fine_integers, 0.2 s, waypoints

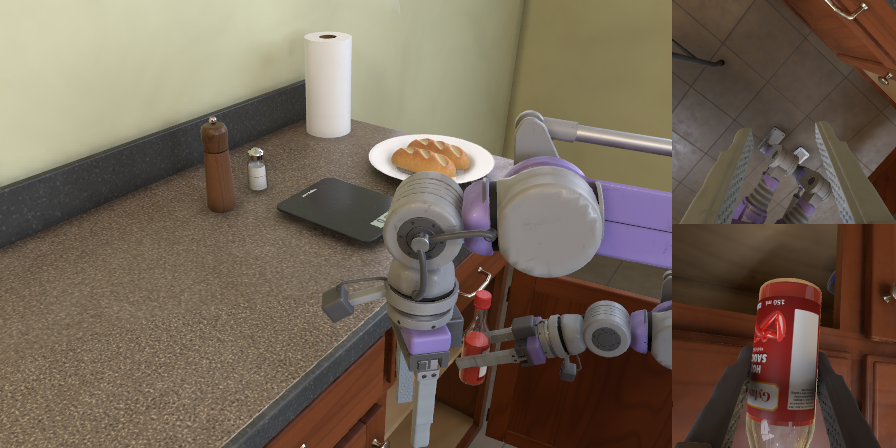R 525 -8 726, 84 26 -47, -30 95 0, 46. L 428 364 955, -1 0 -100, 73 -68 -1, 52. Camera 209 784 1455, 53 -69 -49, -79 -61 0
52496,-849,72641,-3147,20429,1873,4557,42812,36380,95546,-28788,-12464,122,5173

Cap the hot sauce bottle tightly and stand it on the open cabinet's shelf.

52475,-860,72063,-3144,20421,1876,3552,42813,36377,94876,-28789,-12463,113,5223
